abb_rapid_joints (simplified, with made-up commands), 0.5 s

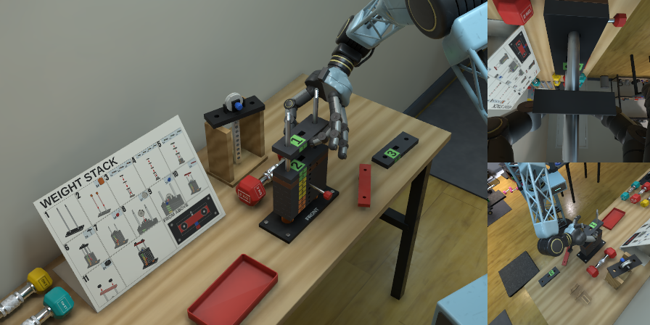R joints -10 45 -21 91 59 92 125, 708 161 262, -32 78 -55, -93 -37 1, 48, tips 0 -37 175, 30 103 172, 0 34 177, -30 98 175. Torso joints 530. Camera -248 825 1186, 67 -35 -66, -49 -87 -4
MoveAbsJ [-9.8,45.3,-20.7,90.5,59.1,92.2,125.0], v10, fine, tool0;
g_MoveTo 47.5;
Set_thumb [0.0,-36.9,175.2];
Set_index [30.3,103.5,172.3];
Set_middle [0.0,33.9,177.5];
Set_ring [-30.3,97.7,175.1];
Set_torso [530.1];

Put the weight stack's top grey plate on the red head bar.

MoveAbsJ [-9.7,38.5,-20.8,88.1,57.3,97.1,132.3], v300, fine, tool0;
g_MoveTo 32.6;
Set_thumb [0.0,-6.6,164.6];
Set_index [30.3,96.4,175.4];
Set_middle [0.0,-10.3,157.9];
Set_ring [-30.3,94.2,176.2];
